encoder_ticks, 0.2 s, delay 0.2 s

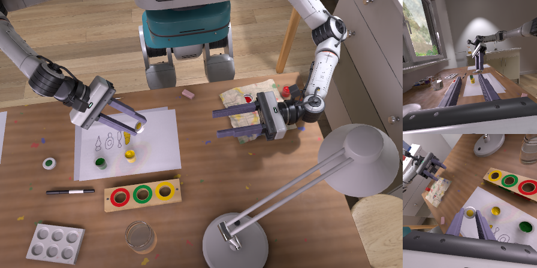R joints 105 73 -108 110 -56 56 1, 444 -208 851, 14 64 -75, 44 -72 -53, 35. L joints 45 39 -52 84 -35 57 -87, 499 15 883, 0 -100 0, -100 0 0, 51. Torso joints 229. Base. Camera 924 -100 1629, -47 7 -88, 17 98 -1
3239,2883,814,3302,1415,2685,2060,35,2564,2489,1457,3003,1649,2694,1053,51,229,0,0,2048

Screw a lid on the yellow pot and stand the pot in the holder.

3309,2842,764,3299,1267,2749,2082,25,2566,2490,1457,3005,1648,2693,1055,51,228,0,0,2048
